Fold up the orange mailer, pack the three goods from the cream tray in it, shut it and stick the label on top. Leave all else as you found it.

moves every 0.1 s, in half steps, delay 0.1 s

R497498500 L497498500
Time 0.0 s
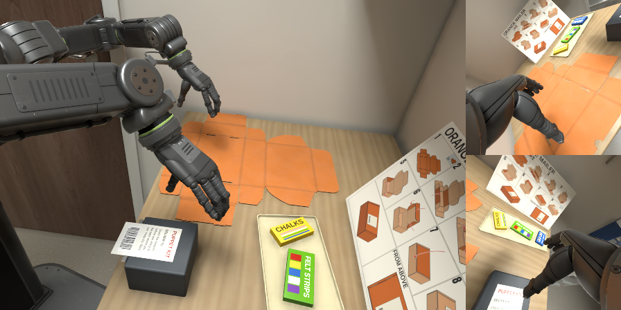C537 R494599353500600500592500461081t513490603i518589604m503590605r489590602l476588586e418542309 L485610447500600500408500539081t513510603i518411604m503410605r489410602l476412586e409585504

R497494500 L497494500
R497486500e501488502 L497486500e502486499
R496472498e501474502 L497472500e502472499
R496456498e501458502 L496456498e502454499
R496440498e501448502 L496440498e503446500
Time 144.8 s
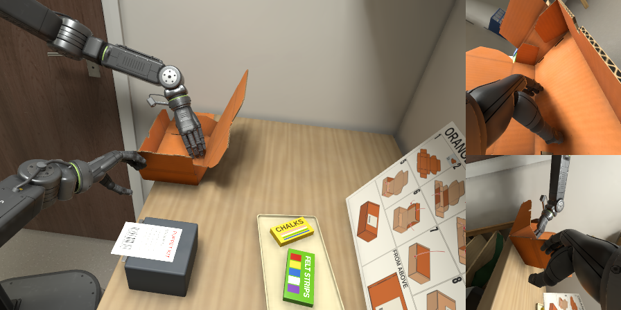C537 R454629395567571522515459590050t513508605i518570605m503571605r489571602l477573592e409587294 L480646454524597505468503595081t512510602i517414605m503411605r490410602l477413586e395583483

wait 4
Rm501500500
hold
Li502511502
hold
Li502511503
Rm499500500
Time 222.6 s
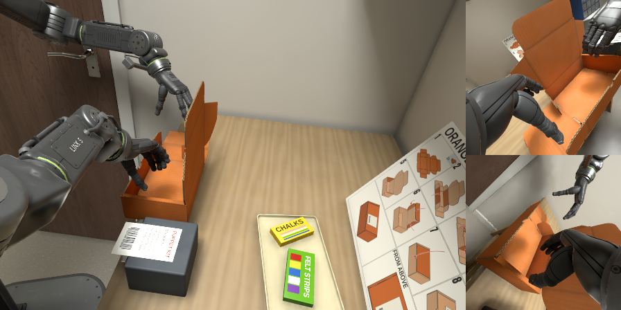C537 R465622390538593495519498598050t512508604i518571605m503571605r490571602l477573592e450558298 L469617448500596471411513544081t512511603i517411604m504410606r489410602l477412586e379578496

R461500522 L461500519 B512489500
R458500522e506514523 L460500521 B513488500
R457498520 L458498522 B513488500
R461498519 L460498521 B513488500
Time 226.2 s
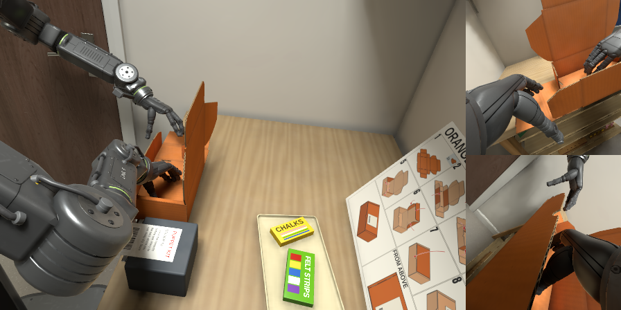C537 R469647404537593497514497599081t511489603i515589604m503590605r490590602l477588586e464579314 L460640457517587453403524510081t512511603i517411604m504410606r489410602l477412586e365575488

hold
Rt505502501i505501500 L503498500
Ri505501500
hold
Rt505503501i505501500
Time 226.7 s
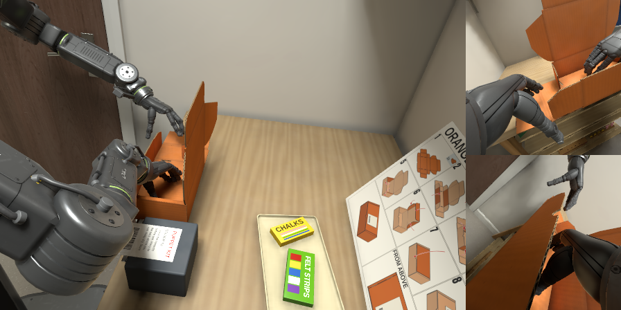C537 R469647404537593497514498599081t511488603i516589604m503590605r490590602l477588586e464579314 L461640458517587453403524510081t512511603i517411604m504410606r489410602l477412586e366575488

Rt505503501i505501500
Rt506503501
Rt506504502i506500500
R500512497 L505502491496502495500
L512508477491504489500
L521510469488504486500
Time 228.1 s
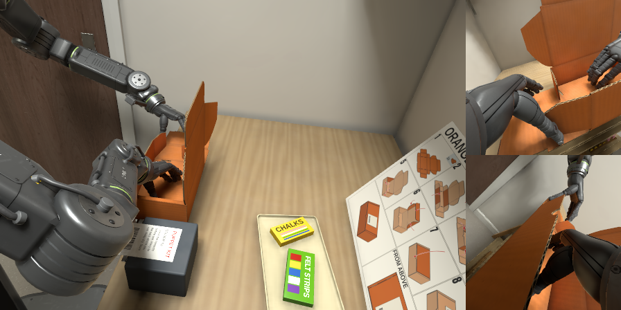C537 R470647404537593497514498599081t512489603i518590604m503590605r490590602l477588586e464579314 L471641451518583448405528511081t512511603i517411604m504410606r489410602l477412586e374584482

Rt506506502 Lt501499501
hold
Rt506506502
Lt500498500
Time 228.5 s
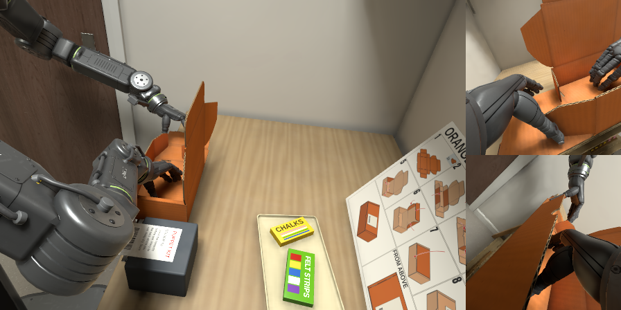C537 R470647404537593497514498599081t513488603i518590604m503590605r490590602l477588586e464579314 L472641451519583448404528510081t513511603i517411604m504410606r489410602l477412586e374584482

Rt506507502i505498501
L499500498
L499502498
Lt500499500
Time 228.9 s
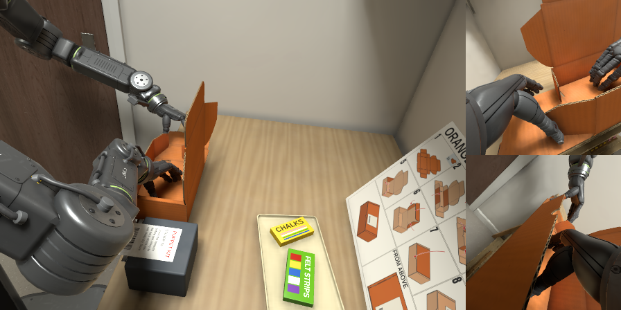C537 R470647404537593496514498599081t513488603i518590604m503590605r490590602l477588586e464579314 L472641451519583448404528510081t513510603i517411604m504410606r489410602l477412586e374584482

Lt500501500
Rt506508503i505497501 L499500498t500503499
Lt499504498
Lt499502499
Lt500501499
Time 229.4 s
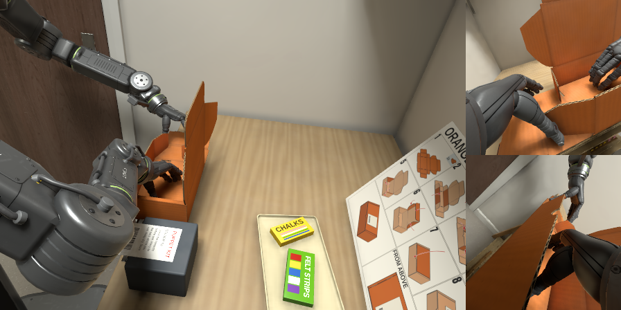C537 R470647404537593497514498599081t513489603i518590604m503590605r490590602l477588586e464579314 L472641451518583448404528510081t512514601i517411604m504410606r489410602l477412586e374584482

L502500496500500503500t500501500
L510504484503500516500
Rt506509503i504496501 L521506472507500530500t500501500
L529508463509500542500t501499500
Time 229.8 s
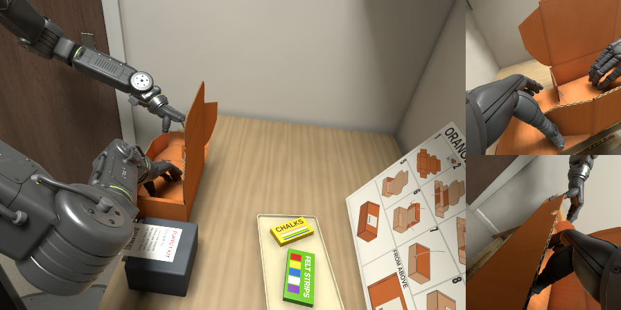C537 R470647404538593497514498599081t513489603i518590604m503590605r490590602l477588586e464579314 L473642449513585449403521511081t512516600i517411604m504410606r489410602l477412586e378582484

L531510456513498544500t501499500
Ri504495501 L524512441521498532500t501500500
Ri504494502 L514510426530498517500
Ri504493502 L500506425532498504500
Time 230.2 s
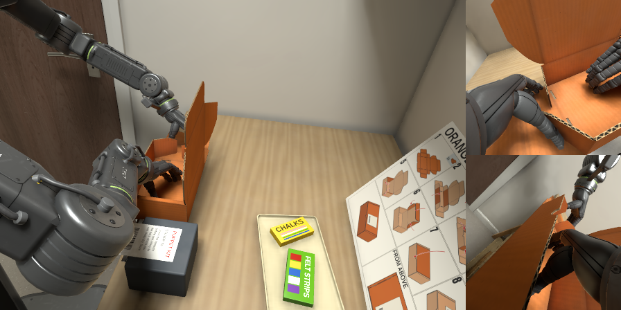C537 R470647404537593497514498599081t513489603i518590603m503590605r490590602l477588586e464579314 L476644441496590457401501512081t511516600i517411604m504410606r489410602l477412586e388581485

Ri504491503 L489502431533498499500
Ri504489503 L483502436533498496500
Ri503488503 L481500443530500496500t504499501i503498500
Ri503487503 L487500459523500496500t505500500i503497499
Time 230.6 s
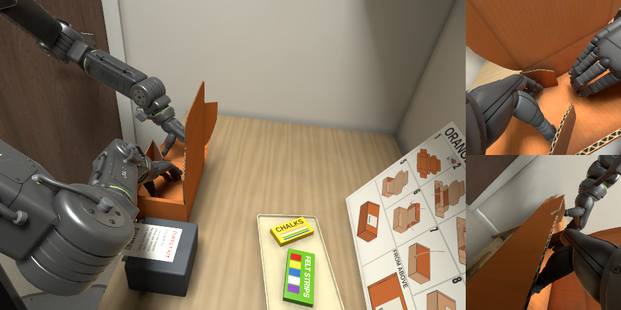C537 R470647404538593497514497599081t513489603i518589604m503590605r490590602l477588586e464579314 L474645432497597474401500511081t510515601i517412605m503411606r489410602l477412586e388586480

Ri503486504 L493498482512500498500t505500500
L498498520497500500500i500499499
L504494551486500502500t503502499m500498499
Ri503486503 L507490577478500502500t501501500m500498499
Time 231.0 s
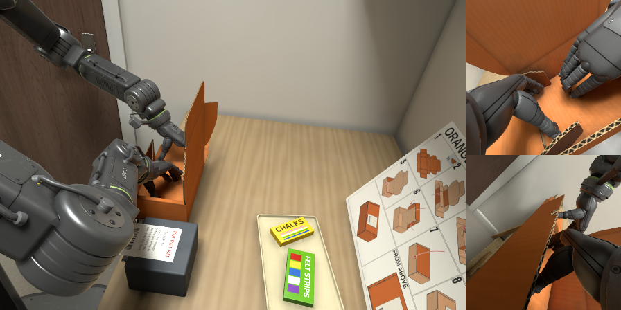C537 R470647404538593497514497599081t513489603i518589604m503590605r490590602l477588586e464579314 L474645432497597477401500511081t515514601i518414605m504411606r489410602l477412586e387586480

Rt506510502 L508488584477500504500m500499499
L508490566483498501500t499500500i500495499
Lt498498501m500501500
Lt498496502i500497499
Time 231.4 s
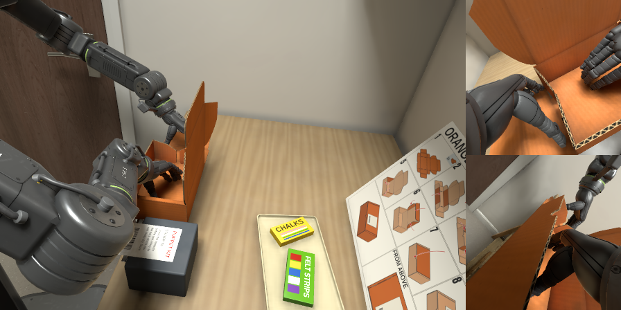C537 R470647404538593497514497599081t513489603i518588604m503590605r490590602l477588586e464579314 L475643443496594467401500511081t514514601i518412604m503410605r489410602l477412586e387579486

Rt506511503 L500498503
hold
hold
L498498504498504501500t500497501i500501500m500501500r500501500l500501501
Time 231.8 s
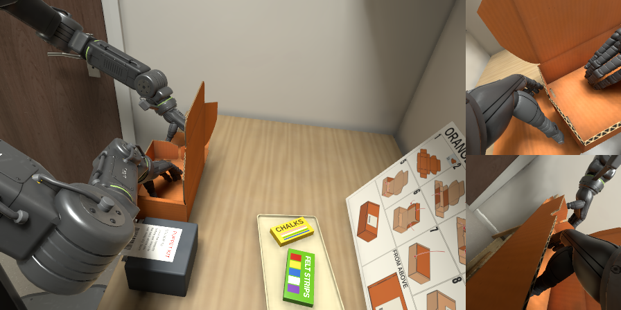C537 R470647404538593497514497599081t513489603i518588604m503590605r490590602l477588586e464579314 L475643444497594466401500510081t513511603i518411604m503410605r489410602l477412586e387579486

L497494537494514502500t500492501i500506501m500507500r500506500l500505503
L496486573488526502500t500487501i500511501m500512500r500512500l500509505
L491482589489534496500i500515501m500513501r500512500l500509504
L483480579494536487500i500513500m500513500r500512500l500510503
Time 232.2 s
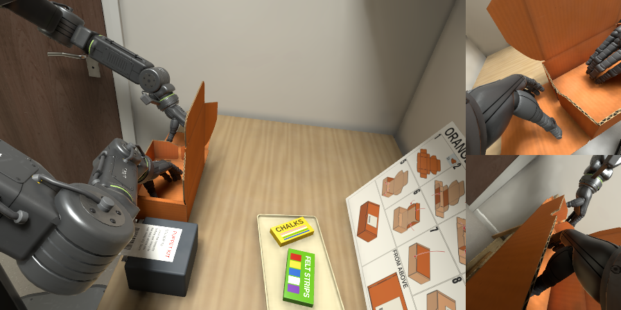C537 R470647404537593497514497599081t513489603i518588604m503590605r490590602l477588586e464579314 L474642452492593463402499521066t513500605i518422605m503421605r489420602l477420590e388574490

L474484553504532476500t500496499i500505500m500505500r500505500l500507502
Rt506511503 L464490532513530468500t500497498i500503500m500505500r500505500
L460494518517526465500t500499500i500504500m500503500r500503500
L458496515522526464500t500487500i500510499m500506499
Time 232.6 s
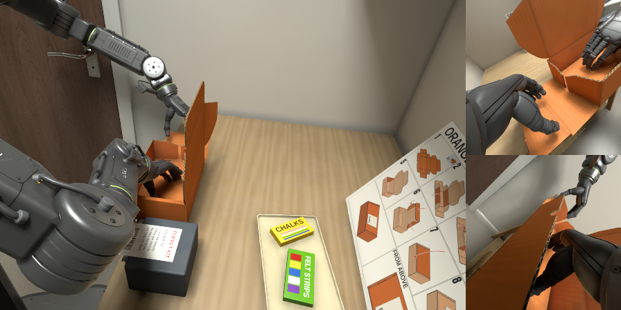C537 R470647404538593497514497599081t513489603i518588604m503590605r490590602l477588586e464579314 L470640459499595468408512538053t513495604i518429605m503429605r489427602l477427592e383571492

L458498512520526462500t500497500i500501500m500501500
L456498510520526462500t500486499i500504500m500503500
L456500510520526462500t500504500i500495501m500498501
L456500510520526462500t500504500i500497500m500498500
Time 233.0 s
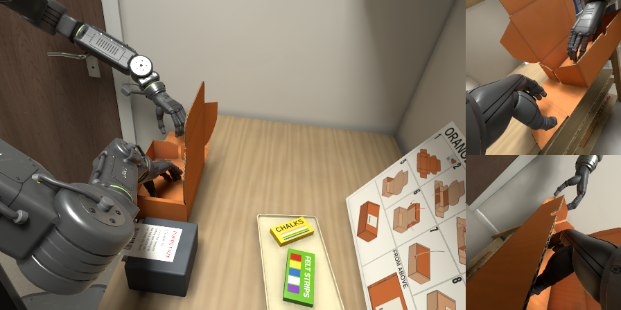C537 R470647404538593497514497599081t513489603i518588604m503589605r490590602l477588586e464579314 L463639461515596478419525552040t513485604i518434605m503432605r489429602l477427592e374569493

L456500510520526462500i500496500e444502489
L456500510520526462500
L458500512520526462500
Rt506510502 L458502512520526462500
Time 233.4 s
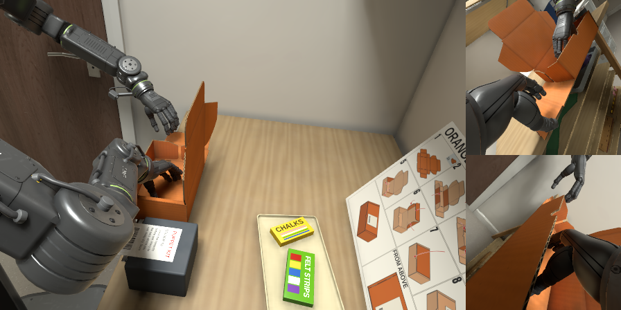C537 R470647404538593497514497599081t513489603i518588604m503590605r490590602l477588586e464578314 L457639463533593485433534566050t513492605i518430605m503429605r489429602l477427592e365570490

Rt505509502 L462514514520526462500
L466528513519526461500
Rt505508502 L472552510516526460500
Rt505507502 L478568508516528460500
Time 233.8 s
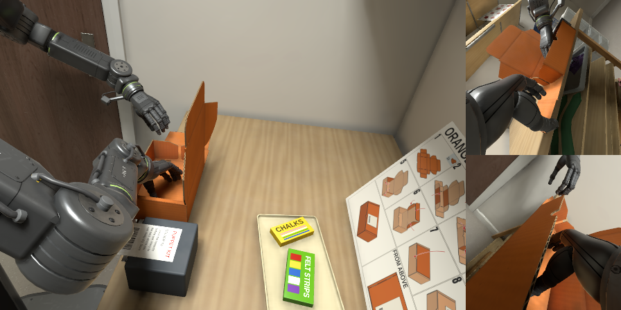C537 R470647404538593497514497599081t513489603i518588604m503590605r490590602l477588586e464578314 L452642466550586488452539578050t513492605i518430605m503429605r489429602l477427592e357578483

Rt505506501 L482582507514528460500e517578433
Rt505505501 L485586504514528460500e537570441
Rt505504501 L487588506512528461500
L490586503513526463500
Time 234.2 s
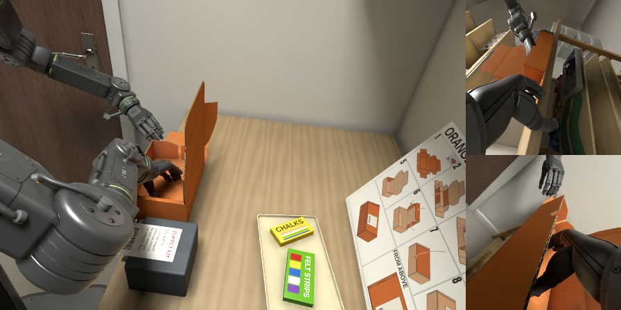C537 R470647404538593497514498599081t513489603i518588604m503590605r490590602l477588586e464579314 L450655467566574484474542587050t513492605i518430605m503429605r489429602l477427592e361590472

L506572501509520474500
L522554495
L525532495
hold
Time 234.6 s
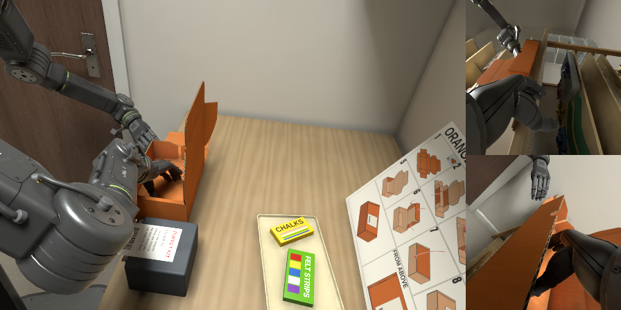C537 R470647404537593497514497599081t513489603i518588604m503590605r490590602l477588586e464579314 L452665467573566481487541590050t513492605i518430605m503429605r489429602l477427592e373596468

hold
hold
hold
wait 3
Rt505504500
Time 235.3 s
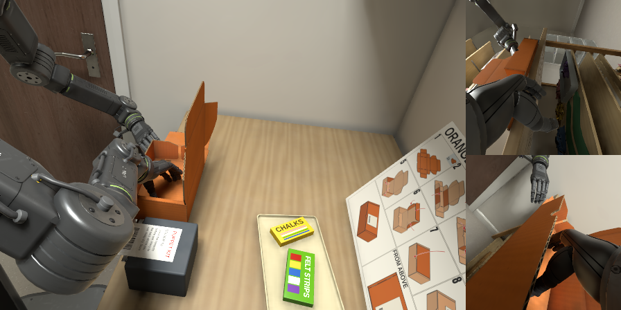C537 R470647404538593497514497599081t513489603i518588604m503590605r490590602l477588586e464579314 L453666467572567481486540590050t513492605i518430605m503429605r489429602l477427592e374596467

hold
hold
Rt505504501
Rt504504501
Rt505505501
